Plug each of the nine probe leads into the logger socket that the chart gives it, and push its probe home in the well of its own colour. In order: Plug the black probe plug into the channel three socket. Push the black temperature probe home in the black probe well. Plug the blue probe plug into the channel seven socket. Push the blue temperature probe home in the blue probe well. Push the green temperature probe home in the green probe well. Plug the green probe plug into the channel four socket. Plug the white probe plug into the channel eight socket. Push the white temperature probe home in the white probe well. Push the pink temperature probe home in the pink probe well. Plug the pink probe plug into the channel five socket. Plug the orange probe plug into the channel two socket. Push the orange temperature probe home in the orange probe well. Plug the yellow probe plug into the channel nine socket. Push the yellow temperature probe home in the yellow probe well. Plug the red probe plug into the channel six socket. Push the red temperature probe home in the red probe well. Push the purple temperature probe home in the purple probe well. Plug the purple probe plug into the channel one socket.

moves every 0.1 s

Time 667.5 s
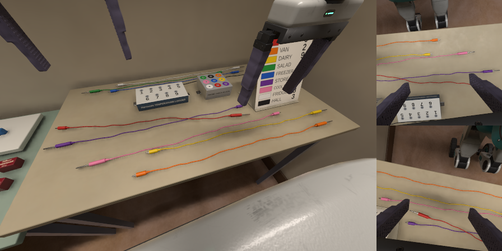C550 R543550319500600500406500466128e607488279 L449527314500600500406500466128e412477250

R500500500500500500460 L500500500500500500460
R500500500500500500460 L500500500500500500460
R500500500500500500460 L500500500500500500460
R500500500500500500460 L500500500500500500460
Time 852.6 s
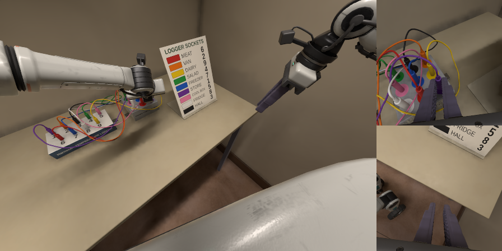C550 R559579340478597513550500586018e625534280 L449593377479570568595500530012e419514279

hold
hold
L499502500498500499510
L499501500498500499506
hold
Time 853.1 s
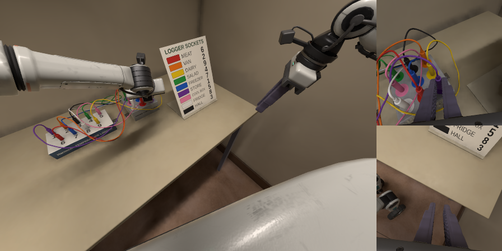C550 R559579340478597513550500586018e625534280 L449593377479571568595500530012e419514279

hold
L501500500500500500500
hold
hold
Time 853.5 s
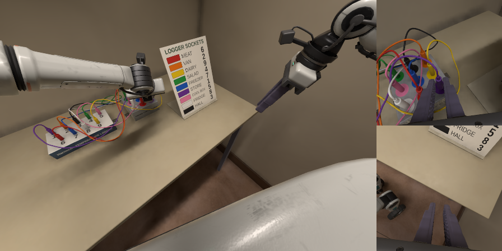C550 R559579340478597513550500586018e625534280 L449593377479571568595500530018e419514279

hold
L503490492
L505477484499500500500
L503460482498502500500e491470485
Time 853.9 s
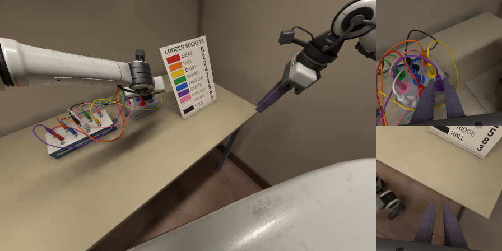C550 R559579340478597513550500586018e625534280 L450589374479571567595500530018e417510278

L498451480496505499500
L484460468493508499500
L471476454491510498500
L464489447491511498500
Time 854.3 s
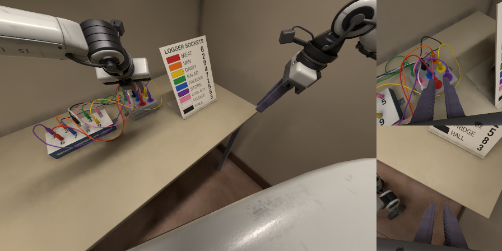C550 R559579340477597513550500586018e625534280 L444572360487577563598500520018e403498265

L461496444491512499500e447494451
L460500444491511499500e451500448
L460501444491511499500e456508446
L459502444490510500500e460514445
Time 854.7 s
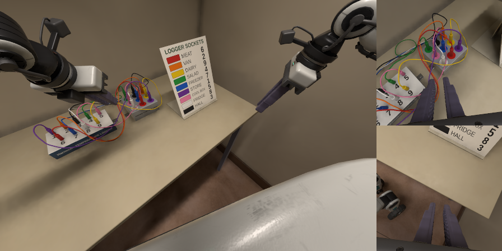C550 R559579340477597513550500586018e625534280 L429571339497583556600500505018e382498242

L458502444490510501500e465518444
L457501445491510501500e471521443
L457502444491510501500e476527444
L457502445491510501500e482529446
